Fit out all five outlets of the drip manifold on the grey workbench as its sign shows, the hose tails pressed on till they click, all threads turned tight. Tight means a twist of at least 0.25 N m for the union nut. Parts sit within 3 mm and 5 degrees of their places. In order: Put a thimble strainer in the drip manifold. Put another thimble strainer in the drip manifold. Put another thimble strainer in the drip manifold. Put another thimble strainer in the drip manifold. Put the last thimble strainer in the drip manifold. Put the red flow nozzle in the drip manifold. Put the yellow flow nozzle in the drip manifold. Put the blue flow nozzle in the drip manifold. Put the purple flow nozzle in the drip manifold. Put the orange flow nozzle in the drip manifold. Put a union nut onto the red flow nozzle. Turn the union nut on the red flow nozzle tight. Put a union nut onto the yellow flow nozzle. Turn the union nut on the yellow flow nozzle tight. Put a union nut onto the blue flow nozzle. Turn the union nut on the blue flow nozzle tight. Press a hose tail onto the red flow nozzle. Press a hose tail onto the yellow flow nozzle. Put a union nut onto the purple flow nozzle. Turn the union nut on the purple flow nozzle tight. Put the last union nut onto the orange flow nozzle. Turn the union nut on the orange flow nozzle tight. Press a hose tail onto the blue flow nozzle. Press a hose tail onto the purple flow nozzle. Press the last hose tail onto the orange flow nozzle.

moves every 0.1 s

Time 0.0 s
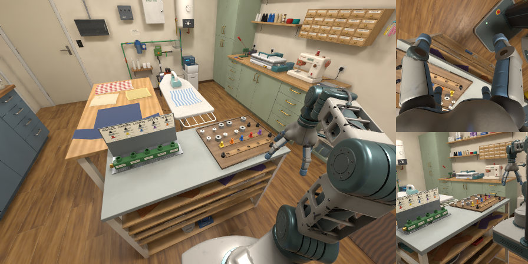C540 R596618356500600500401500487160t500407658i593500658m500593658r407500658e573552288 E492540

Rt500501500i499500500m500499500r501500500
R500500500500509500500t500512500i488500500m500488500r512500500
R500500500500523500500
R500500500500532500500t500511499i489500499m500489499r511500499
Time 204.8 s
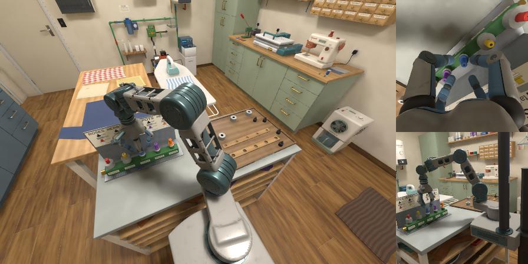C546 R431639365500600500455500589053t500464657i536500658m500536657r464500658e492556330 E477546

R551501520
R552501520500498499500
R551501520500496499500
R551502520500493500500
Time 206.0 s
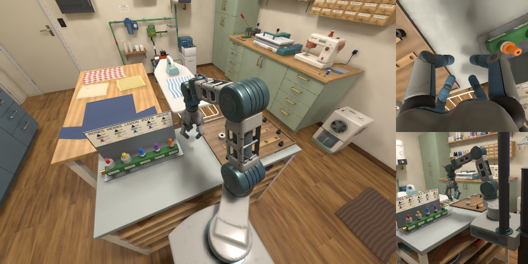C546 R495643390500600500431500572053t500464657i536500658m500536657r464500658e529553331 E477546

R550511519500491499500
R550510520500491499500
R549510520500491500500
R550511520500491500500
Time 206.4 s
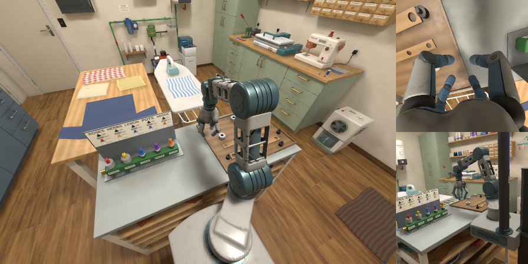C546 R516648398500600499422500563053t500464657i536500658m500536657r464500658e536555335 E477546

R549511519501491500500
R542509517501491499500
R534507513501491499500
R523504509500491500500
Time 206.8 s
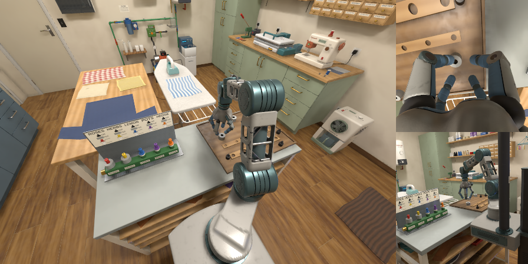C546 R534652405500600500414500552053t500464657i536500658m500536657r464500658e543557339 E477546

R514502505500491500500
R507501502500491500500
R502501501501491499500
R499500500501494499500
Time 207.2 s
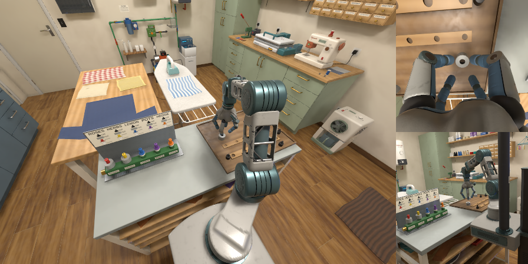C546 R538653406500600499409500541053t500464657i536500658m500536657r464500658e545558341 E477546

R499500500500497500500
hold
hold
hold
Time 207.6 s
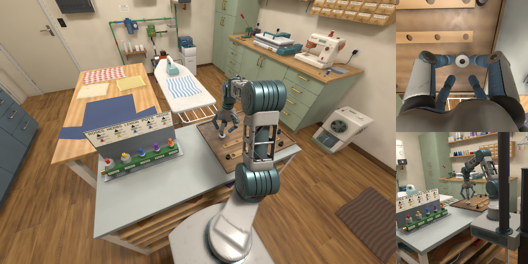C546 R538653406500600500407500537053t500464657i536500658m500536657r464500658e545558341 E477546

hold
R499511501
R499522502
R499530502
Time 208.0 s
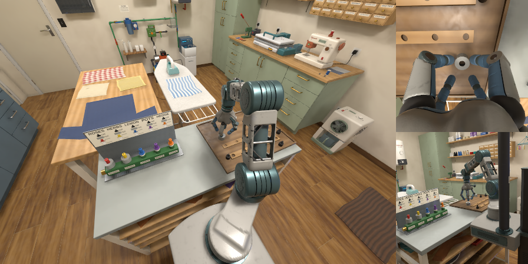C546 R538657406500600500407500537053t500464657i536500658m500536657r464500658e544559343 E477546

R499530501i498500499m500499500r502500499
R500523500t500504499i492500498m500493498r508500498
R500513500t500499500i499500500m500499500r501500500
R500505500t500505498i491500497m500492497r509500497
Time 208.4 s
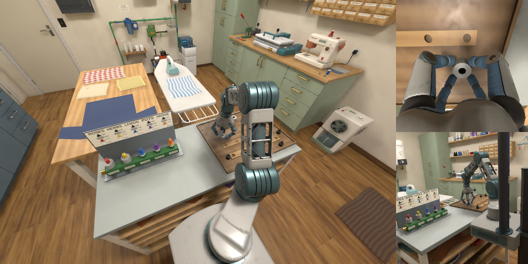C546 R537667407500600500407500537049t500465657i532500657m500533657r468500657e544562347 E477546

Rt500500501i503500501m500502501r497500501
R500500500
Rt500502502i499500502m500499502r501500502
Rt500504501
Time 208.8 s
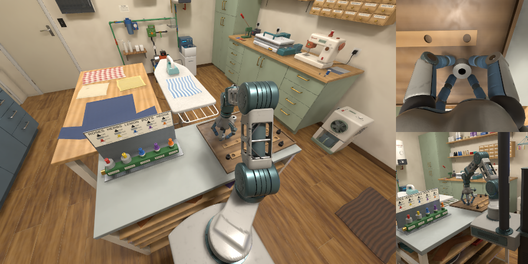C546 R537667407500600500407500537048t500466658i533500657m500533657r467500657e544562347 E477546

Rt500505500i495500500m500495500r505500500
Rt500506500i494500500m500495500r506500500
Rt500506500i494500500m500495500r506500500
Rt500502499i498500499m500499499r502500499
Rt500506497i490500496m500490496r510500496
Rt500512494i481500491m500481491r519500491
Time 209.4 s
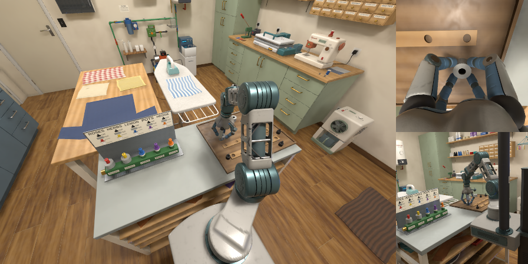C546 R537667407500600500407500537038t500472658i528500658m500529658r472500658e544562347 E477546

Rt500515493i476500488m500476489r524500488
hold
hold
R500490500
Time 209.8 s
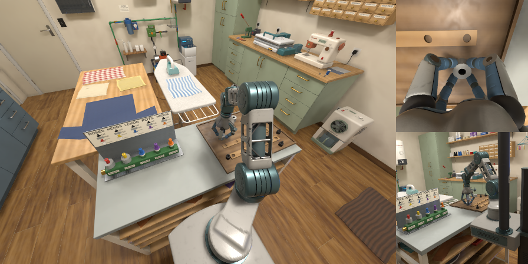C546 R537667407500600500407500537035t500474657i527500657m500527657r473500657e544562347 E477546

R499479499
R495467498e502492485
R489461496
R477463491500499500500
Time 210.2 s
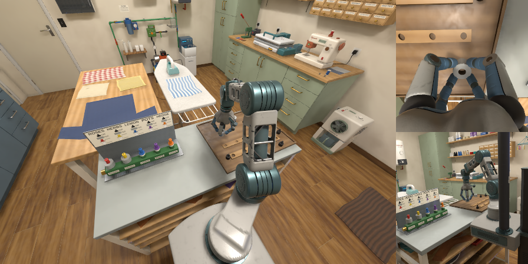C546 R535655406500600500407500537035t500474657i527500657m500527657r473500657e544559341 E477546

R464469486500498500500
R456477483499494500500
R454482482499490500500
R453484482500489500500
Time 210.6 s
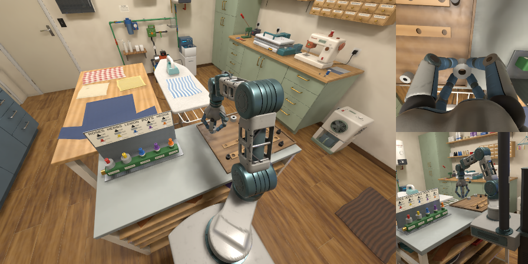C546 R519644400500600500405500530035t500474657i527500657m500527657r473500657e538555334 E477546

R452484481500489500500
R452485482499488500500
R452486482499488500500
R451487482500488500500
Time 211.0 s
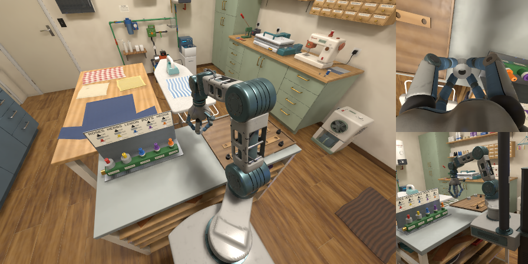C546 R499638392501600500401501513035t500474657i527500657m500527657r473500657e531553330 E477546

R451489481500488500500
R451491481499489501500
R451494481499489501500
R451496481500488500500
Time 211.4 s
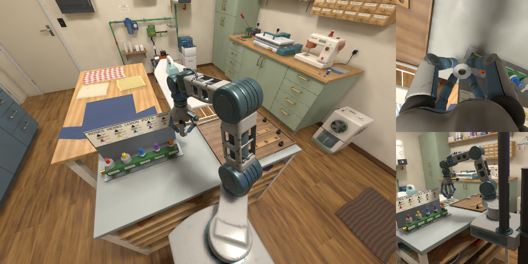C546 R481634385500600500400500499035t500474657i527500657m500527657r473500657e523553330 E477546

R451498481500488500500
R450499481500488501500
R450500481500489501500
R451500481500489500500e471507504
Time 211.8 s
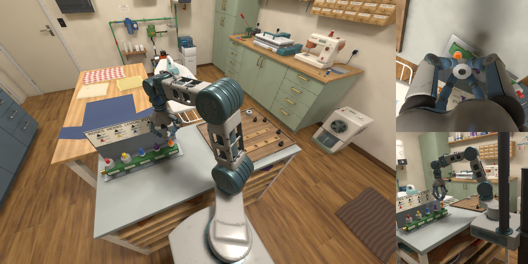C546 R457633376500600500402500480035t500474657i527500657m500527657r473500657e511554330 E477546

R451500481500488500500
R455500482500488500500
R458500484500489501500
R463501486500489501500
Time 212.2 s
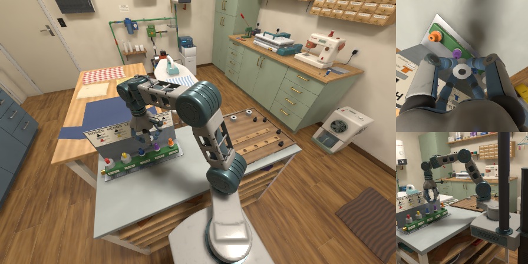C546 R438633369501600500407501464035t500474657i527500657m500527657r473500657e499557332 E477546

R468501488500488501500
R476506491500488500500
R484512493500489500500
R493516497500492500500
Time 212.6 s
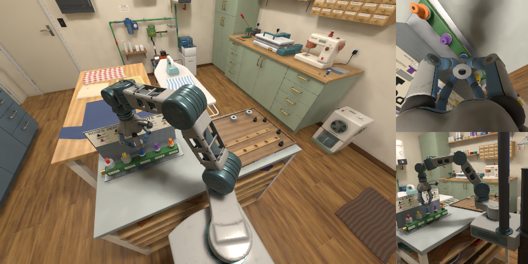C546 R427636365501600500414501449035t500474657i527500657m500527657r473500657e490560332 E477546

R498516499500496501500
R500514500
R500511500
R500506500
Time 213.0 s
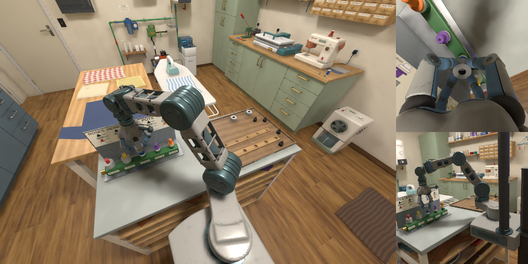C546 R426642364500600500416500446035t500474657i527500657m500527657r473500657e489561332 E477546

Ri477501489m500477489r523501489
R501500500500499500500i477501489r523501489
Ri477501489r523501489
R500500500500500500500i477501489r523501489
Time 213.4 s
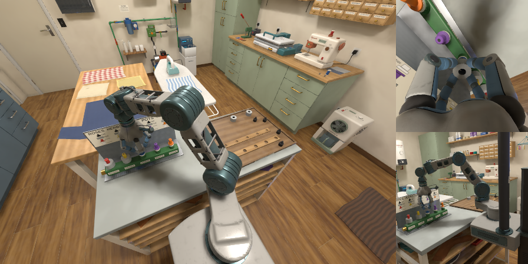C546 R427643364500600500416500445035t500474657i527500657m500527657r473500657e489561332 E477546

Rt500513495i477501489r523501489
Ri477501489r523501489
Ri477501489r523501489
Ri477502489r523502489
Ri477502489r523502489
Ri477502489r523502489
R501505500i477502489r523502489
R501514499i477502489r523502489
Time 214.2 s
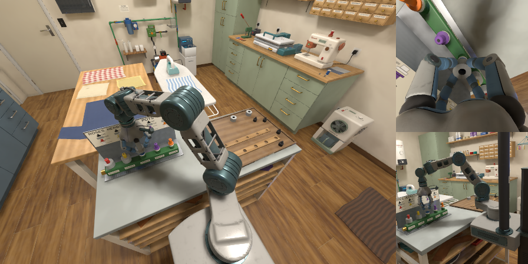C546 R427644364500600500416500445035t500473657i527500657m500527657r473500657e489561332 E477546

R501518499i477502489r523502489
R501517499i477502489r523502489
R501512500i477502489r523502489
R500507500i477502489r523502489
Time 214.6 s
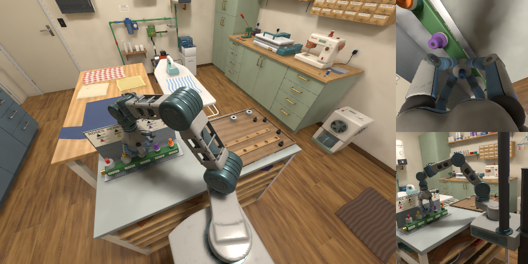C546 R427650364500600500416500445035t500473657i527500657m500527657r473500657e488562333 E477546

R500504500i477502489r523502489
Ri477502489r523502489
Ri477502489r523502489
Ri477502489r523502489
Ri477502489r523502489
R500501500500504500500i477502489r523502489
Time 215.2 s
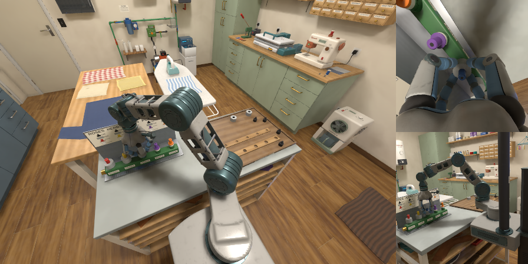C546 R427651364500600500416500445035t500473657i527500657m500527657r473500657e488562333 E477546

R500501500500523500500i477502489r523502489
R500501500500543500500i477502489r523502489
R500501500500554500500i477502489r523502489
R500501500500557500500i477502489r523502489e500500500
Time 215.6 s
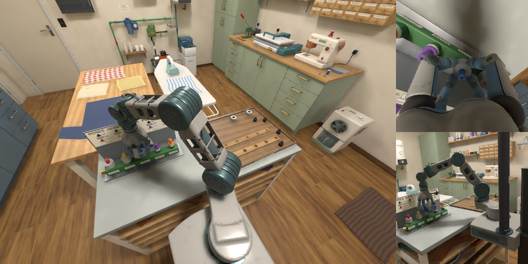C546 R427651364500600500402500483035t500473657i527500657m500527657r473500657e487561333 E477546

R500501500500557500500i477502489r523502489
R500501500500557500500i477502489r523502489
R500501500500557499500i477502489r523502489
R500501500500557500500i477502489r523502489
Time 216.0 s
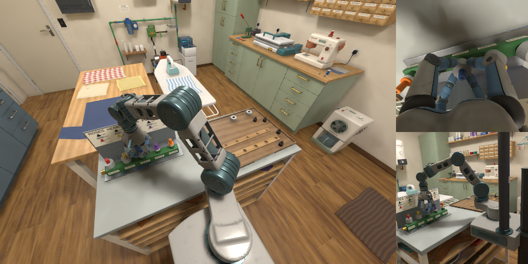C546 R427651364500600500420500560035t500473657i527500657m500527657r473500657e487561333 E477546

R500501500500557500500i477502489r523502489
R500501501500556500500i477502489r523502489
R500501501500556500500i477502489r523502489
R500501500500556500500i477502488r523502488
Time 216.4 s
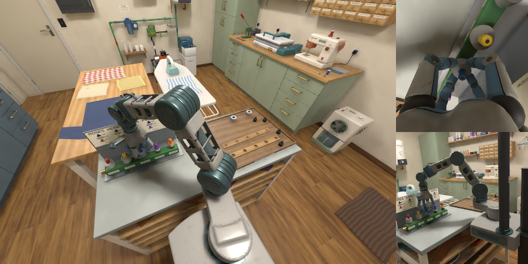C546 R427651364500600500499500600035t500473657i527500657m500527657r473500657e486560332 E477546

R500501501500557500500i477502488r523502488e500499500
R500501501500557500500t500510496i482502492m500483492r518502492
R501501500500556500500t500503499i494501498m500494498r506501498
R501501500500553500500t500499500i501500500m500501500r499500500
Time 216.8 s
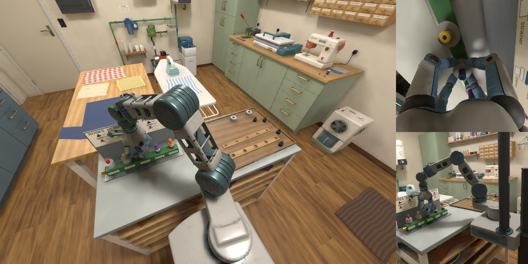C546 R427651364500600500572500570036t500473657i527500657m500528657r473500657e485559331 E477546

R501501501500534500500t500497500i503500500m500503500r497500500
R501501500500509500500t500496500i504500500m500504500r496500500
R500501500500479500500
R500500500500456500500t500498500
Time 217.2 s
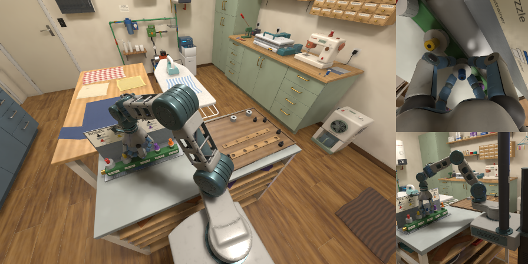C546 R427652364500600500587500550043t500469657i531500658m500531657r470500657e485559331 E477546

R500499500500445500500i502500500r498500500
R500500500500442500500t500499500i501500500m500501500
R500500500500442500500
R500500500500442500500
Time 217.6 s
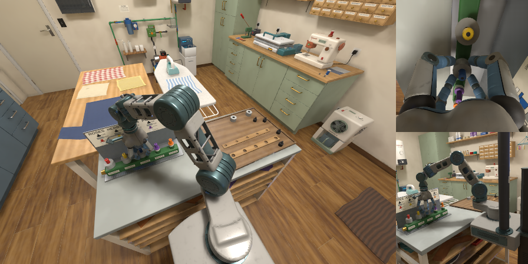C546 R427652364500600500526500596046t500468657i533500658m500532657r467500658e486560332 E477546

R500499500500442500500
R500500500500442500500e504506504
R500500500500442500500
R501500501500442500500
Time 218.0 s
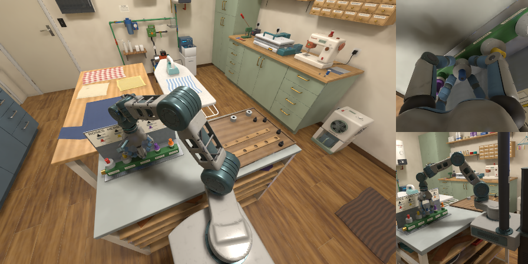C546 R427652364500600500438500578046t500467657i533500658m500533657r467500658e487561333 E477546

R500500500500442500500
R499500500500443500500
R500500500500443500500
R500500500500442500500
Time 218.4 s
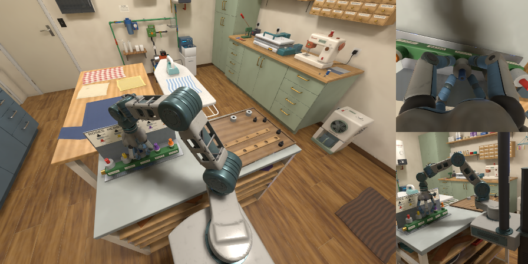C546 R427651364500600500401500517046t500467657i533500658m500533657r467500658e488562333 E477546

R500500500500442500500
R500500500500442500500
R500500500500442500500
R500500500500443500500
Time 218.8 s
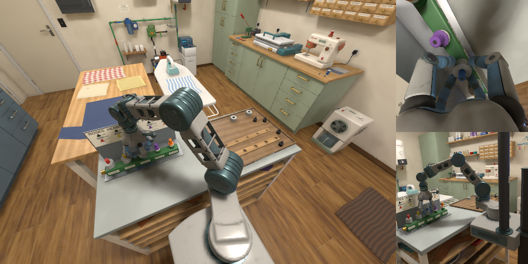C546 R427652364500600500428500430046t500467657i533500658m500533657r467500658e488563333 E477546

R500500500500443500500
R500500500500442500500t500505500i495500500m500495500r505500500
R500499500500442500500
R500500500500446500500t500505500i495500500r505500500
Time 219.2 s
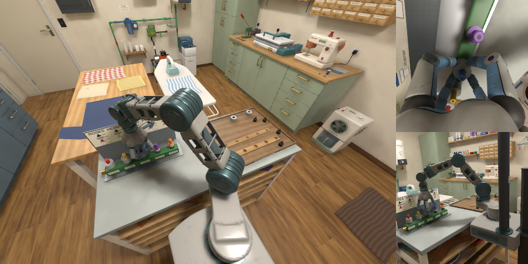C546 R427651364500600500503500400040t500471657i530500658m500530657r470500658e488563334 E477546

R501500500500466500500t500505500i495500500m500495500r505500500
Rt500502499i496500499m500496499r504500499
Rt500508497i487500495m500487495r513500495
Rt500513494i480500490m500479490r521500490
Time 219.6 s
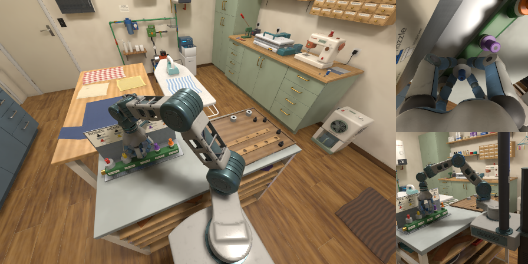C546 R427651364500600500533500406037t500472658i528500658m500528658r472500658e488563334 E477546

Rt500515493i477500489m500477489r524500488
hold
hold
R500500500500523500500e502501500
R500500500500546500500
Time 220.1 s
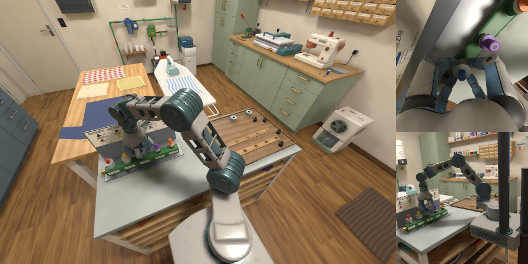C546 R427652364500600499521499402035t500474657i527500657m500528657r473500657e488564334 E477546

R500500500501556500500
R500500500501557500500
R500500500500558500500
R500500500500558500500
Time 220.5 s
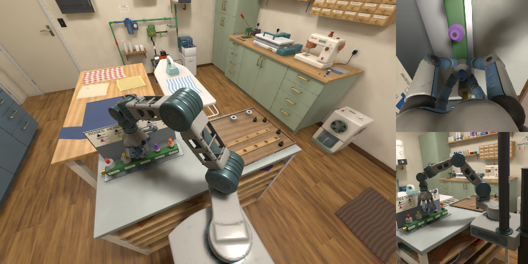C546 R427652364500600500452500412035t500474657i527500657m500527657r473500657e488563334 E477546

R500500500500558500500
R500500500500558500500e500500500
R500500500500558500500
R500500500500558500500
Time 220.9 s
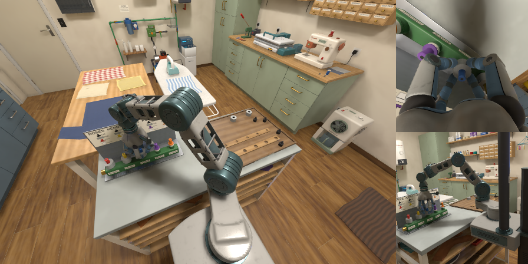C546 R427652364500600500401500487035t500474657i527500657m500528657r473500657e488562333 E477546

R500500501500558500500
R500500501500558500500
R500500501500558500500
R500500501500558500500
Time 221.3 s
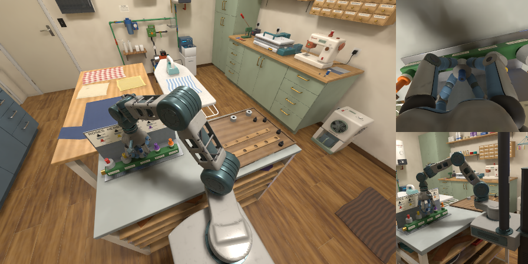C546 R427652364500600500424500564035t500473657i527500657m500527657r473500657e487561332 E477546

R500500501500558500500
R500500501500558500500e499500500
R501500501500558500500
R501500501500557500500
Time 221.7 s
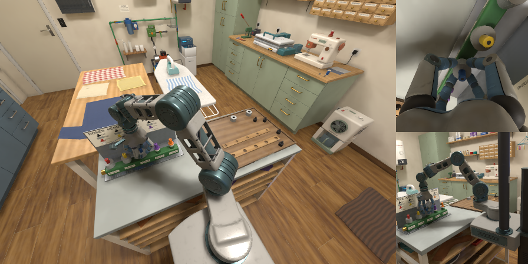C546 R427652364500600500486500599035t500473657i527500657m500527657r473500657e486560332 E477546

R501500501500558500500
R501500500500558500500t500510495i483500492m500483492r517500492
R501500500500558500500t500503499i494500498m500494498r506500498
R501500500499554500500t500499500i501500500m500501500r499500500
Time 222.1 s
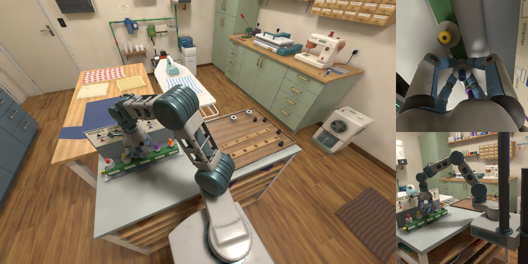C546 R427652364500600500571500570036t500473657i527500657m500528657r472500657e485559331 E477546

R501500500500534500500t500497500i503500500m500503500r497500500
R501500500500509500500t500496500i504500500m500504500r496500500
R500499500500479500500
R500499500500456500500
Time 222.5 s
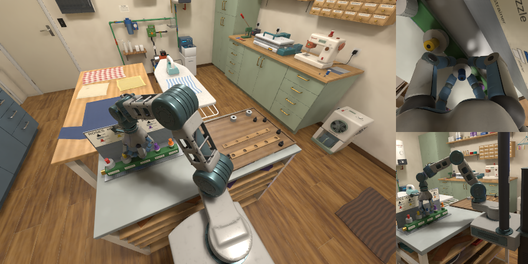C546 R427652364500600500583500556044t500469657i531500658m500531657r469500658e485559331 E477546

R499500500500445500500i502500500
R500500500500442500500t500499500m500501500r499500500e504505505
R500500500500442500500
R501500500500442500500
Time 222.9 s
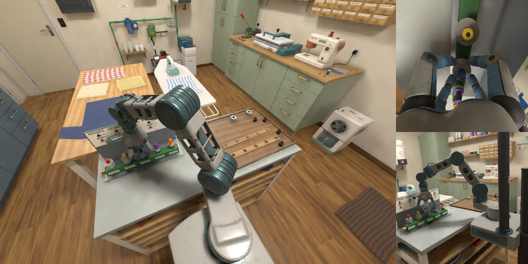C546 R427652364500600500516500599046t500468657i533500658m500533657r467500658e486560332 E477546

R500500500500442500500
R500500500500442500500
R500500500499442500500
R500500500500443500500
